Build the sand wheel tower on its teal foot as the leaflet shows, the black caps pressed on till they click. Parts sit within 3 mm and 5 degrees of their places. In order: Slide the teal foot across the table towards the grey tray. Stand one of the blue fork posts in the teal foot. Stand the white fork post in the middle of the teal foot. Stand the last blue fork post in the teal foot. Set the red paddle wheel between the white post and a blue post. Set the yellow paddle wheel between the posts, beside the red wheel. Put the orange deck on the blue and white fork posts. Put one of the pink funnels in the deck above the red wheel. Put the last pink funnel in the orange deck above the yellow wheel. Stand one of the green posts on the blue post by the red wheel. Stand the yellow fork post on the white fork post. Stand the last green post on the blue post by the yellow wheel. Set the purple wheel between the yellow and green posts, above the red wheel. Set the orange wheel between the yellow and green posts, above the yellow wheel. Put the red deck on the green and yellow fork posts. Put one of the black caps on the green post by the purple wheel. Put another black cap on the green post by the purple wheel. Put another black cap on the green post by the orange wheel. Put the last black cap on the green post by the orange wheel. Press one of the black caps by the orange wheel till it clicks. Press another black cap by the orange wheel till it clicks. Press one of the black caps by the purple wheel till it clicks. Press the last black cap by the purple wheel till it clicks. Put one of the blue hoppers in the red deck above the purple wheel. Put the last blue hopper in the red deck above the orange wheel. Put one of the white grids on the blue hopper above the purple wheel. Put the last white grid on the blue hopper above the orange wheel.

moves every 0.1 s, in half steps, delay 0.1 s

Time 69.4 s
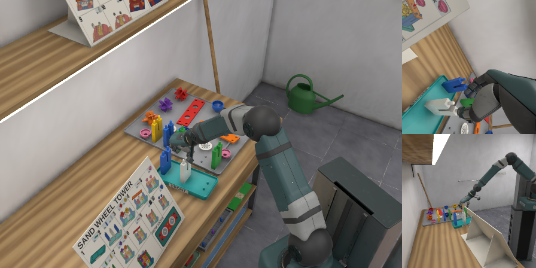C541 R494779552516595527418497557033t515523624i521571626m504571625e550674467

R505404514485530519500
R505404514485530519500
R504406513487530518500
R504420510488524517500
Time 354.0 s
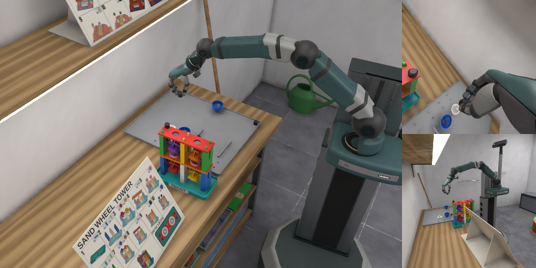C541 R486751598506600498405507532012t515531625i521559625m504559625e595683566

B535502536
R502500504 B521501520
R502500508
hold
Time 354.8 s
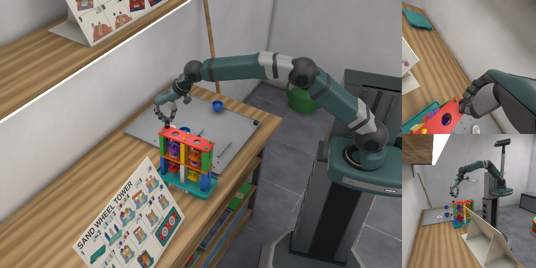C541 R478751563506600499402507521012t515532625i521559625m504559625e589683543

hold
R484512499
R470524497
R474534499
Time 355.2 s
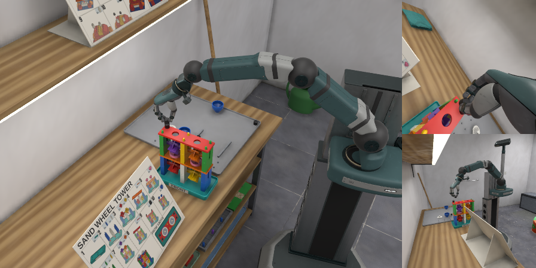C541 R476752562506600499402507521012t515532625i521559625m504559625e586687543

R488534500
R500522500
R500510498
hold
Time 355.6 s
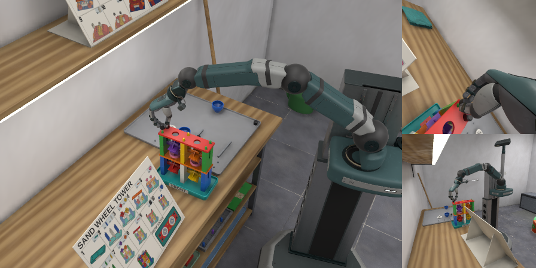C541 R473758562507600499402507520012t515532625i521559625m504559625e585690543

R500502500
hold
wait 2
R500500502
R500502504
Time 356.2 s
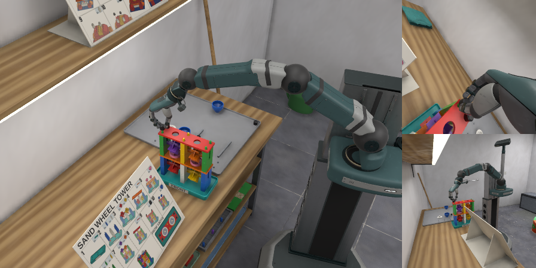C541 R473758562506600499402507520012t515532625i521559625m504559625e585690543

R500504504
R500506502t501511497m501493497
R502510500
R502514500
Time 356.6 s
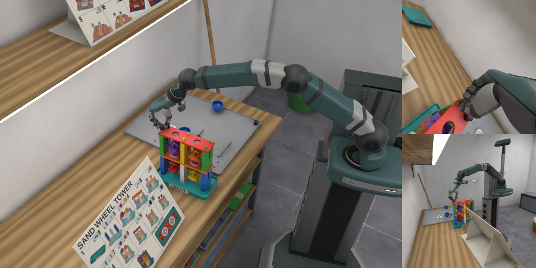C541 R473759563506600499402507520012t515532625i521559625m504559625e584690543

R500516500
R500516500
R500510500
hold
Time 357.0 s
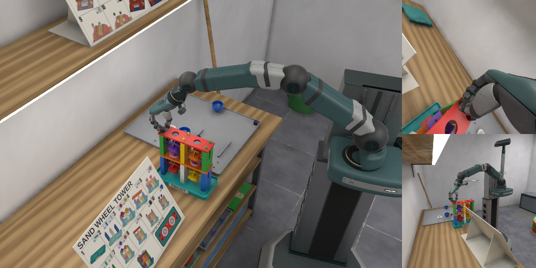C541 R473763563507600499402507521012t516531625i521559625m505558625e584691543

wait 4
R500498502
hold
hold
hold
Rt500506499i500498500m500497499
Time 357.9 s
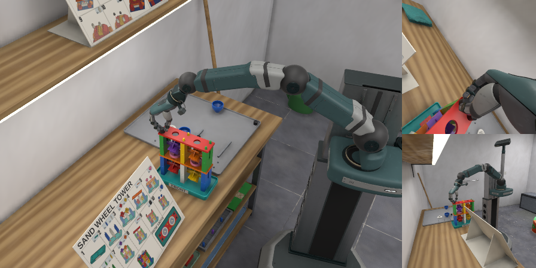C541 R473763563506600499402507521012t516531625i521559625m505558625e584691543

Rt499500500i500499500m500499500
Rt500498500i500502500m500502500
Rt500496500i500504500m500504500
hold
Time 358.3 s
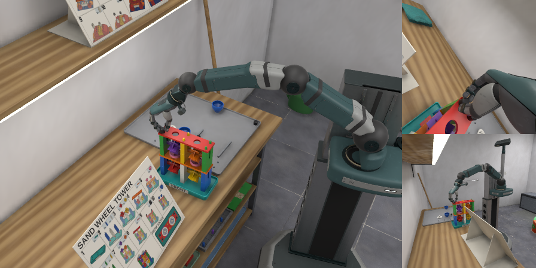C541 R473763563506600499402507521017t515529625i521561625m504561626e584691543

hold
Rt500501500i500502500m500503500
hold
R500490500
R500468500
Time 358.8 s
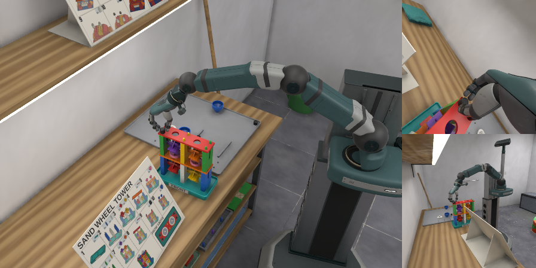C541 R473763563506600499402507521021t516528625i521564625m504565626e584691543

R506454494
R513454484500498500500
R529466463500494500500
R544480438500492500500
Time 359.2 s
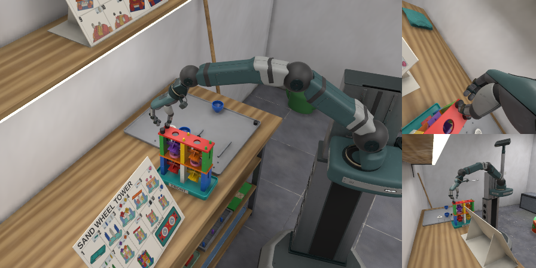C541 R475754561506600499402506520021t516529625i521564626m504565626e586687543

R561492422500490500500
R571496417500488500500
R575496417500488498500
R577496417500488498500
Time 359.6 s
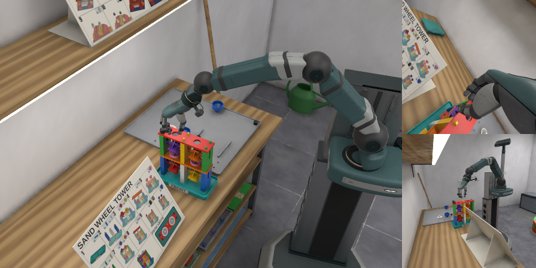C541 R488752545506600500401506512021t516529625i521564626m504565626e597674536

R579496419500488498500
R583496423500486498500
R587496427500486498500
R588496429500488498500
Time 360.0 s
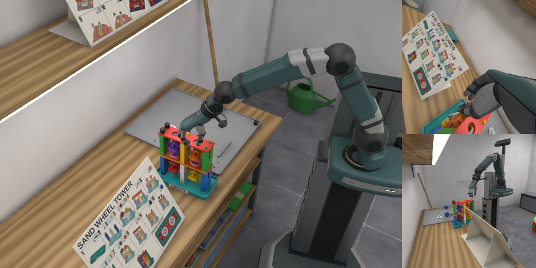C541 R506751529506600500400506502021t516529625i521564626m504565626e611663530

R590496433500488498500
R594498437500488498500
R594496443500488498500
R594496447500488498500
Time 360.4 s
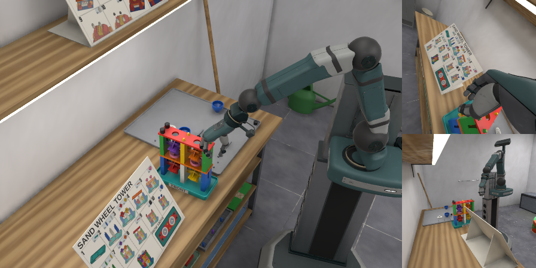C541 R528751515506600501401506492021t516529625i521564626m504565626e630654526

R581496457500490498500
R561498468500492498500
R535498481500494498500
R514500490
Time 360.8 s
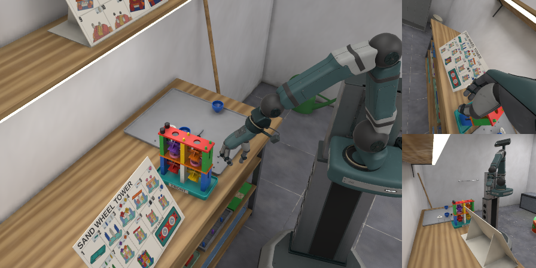C541 R541750508506600501401507485021t516529625i521564625m504565626e641651526

hold
R500500498
hold
B498500498
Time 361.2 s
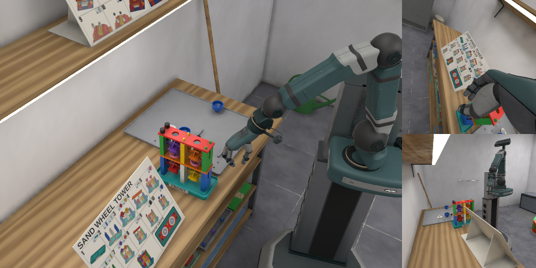C541 R542750508507600501401507485021t516529625i521564626m504565626e642651526

B491500495
B482500491
B472500489
B463500488
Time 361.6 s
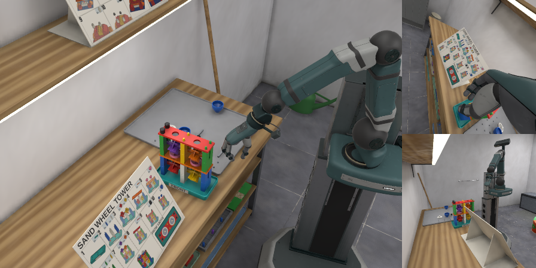C541 R542750517507600501401507489021t516529625i521564625m504565626e642651530

B454500484
B447500478
B441500473
R500498502 B437501469
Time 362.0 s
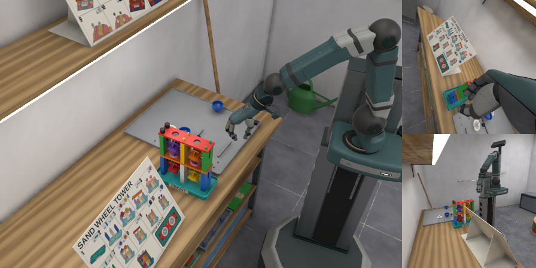C541 R547750544507600501400507495021t516529625i521564625m504565626e647651549

B432501466
R500500502 B430501465
B430501464
B431501462
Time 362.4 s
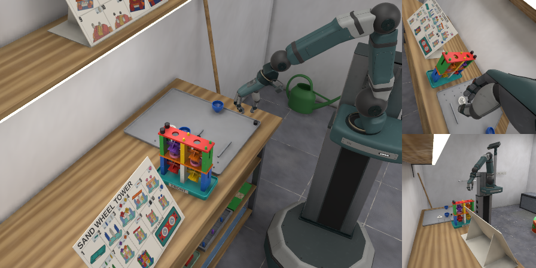C541 R556750584507600500400507506021t516529625i521564626m504565626e656651577

B433501462
B435501463
B440501465
B446501469
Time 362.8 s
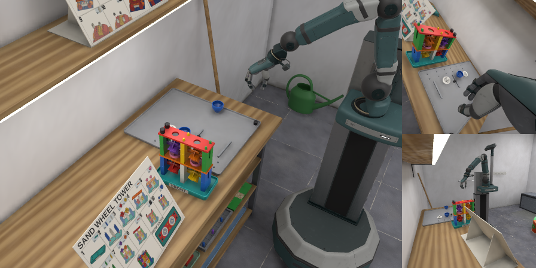C541 R570750621507600499402507516021t516529625i521564625m504565626e669651605

B454501473
B462500478
B471500483
R499500498 B480500487
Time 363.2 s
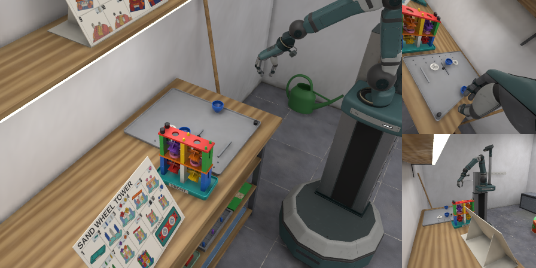C541 R582750647507600498403507524021t516529625i521564626m504565626e681651626

B489500492
hold
hold
hold
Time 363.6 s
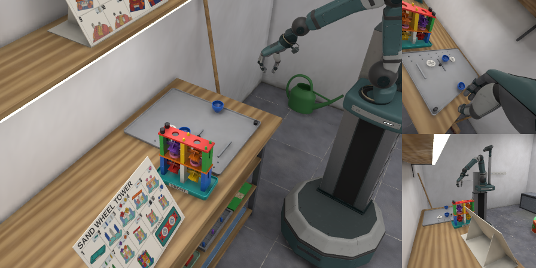C541 R584750651507600498403507525021t516529625i521564626m504565626e683651629

hold
R501504502
R497522499t500495500i500506500m500505500
R495544498
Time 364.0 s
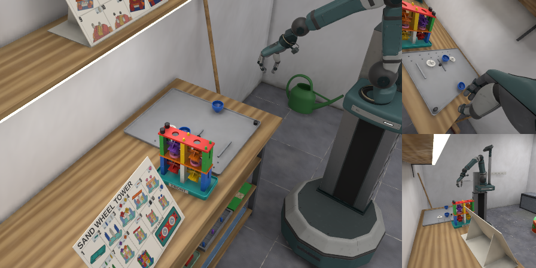C541 R584752651507600498403507525023t515528625i521566626m504566626e682651629

R493572499
R491594500
R489606501
R488610499
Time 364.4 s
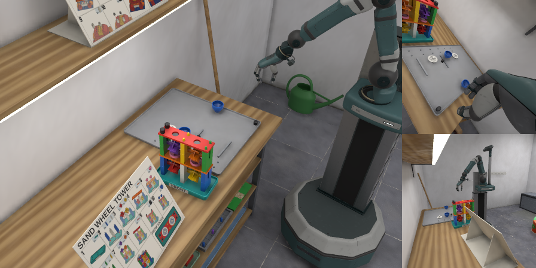C541 R582767651507600498403507525032t515524625i521570626m504570626e673653631

R490610498
R490608498501498502500
R489606501
R489606501
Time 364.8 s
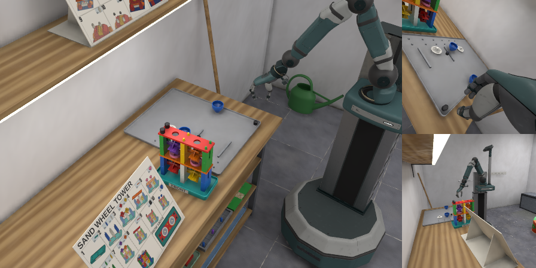C541 R579793651507600498403507524032t515524625i521570626m504570626e650664637

R491598500
R493586499
R497564499
R500544500
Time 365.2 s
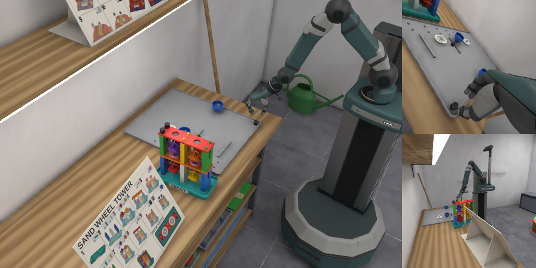C541 R578812650507600498403507524032t515524625i521570626m504570626e637676640

R500524500
R500512500
hold
hold
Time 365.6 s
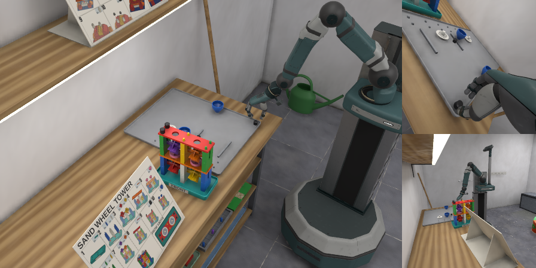C541 R578815650506600498403507524032t515524625i521570626m504570626e634679640

hold
R502514499
R504530498
R502536499499500498500
R499532498
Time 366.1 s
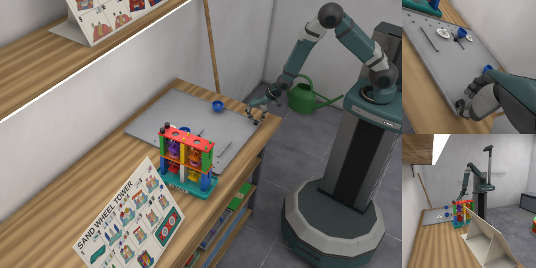C541 R578819650507600498403507524032t515524625i521570626m504570626e631682641

R500518500
hold
R500500500
hold
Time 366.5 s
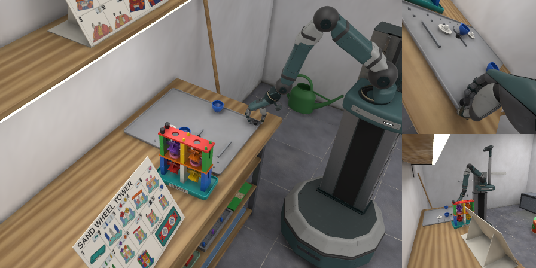C541 R578822650507600498403507524032t515524625i521570626m504570626e630684641

hold
hold
Rt500500499
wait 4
Rt500504501i500494500m500494500
hold
Rt500504500i500494500m500494499
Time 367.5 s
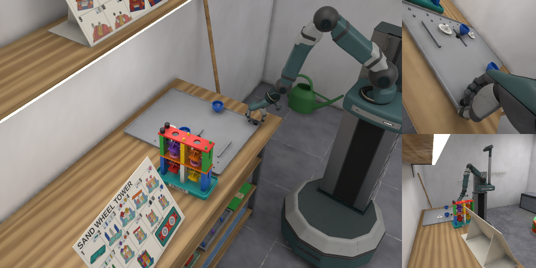C541 R578823650507600498403507524028t516525625i521568626m504567626e630684641

Rt500506500i500494500m500494500
Rt500506500i500494500m500494500
Rt500501500i500494500m500495500
Ri500494499m500494499
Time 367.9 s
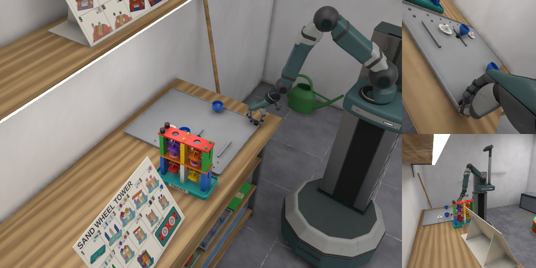C541 R578822650507600498403508524017t516528625i521559626m504559626e630684641

Ri500494499m500494499
Ri500496500m500499500
Rt500508498i500499499m500500499
Rt500513497i499497498m500499499
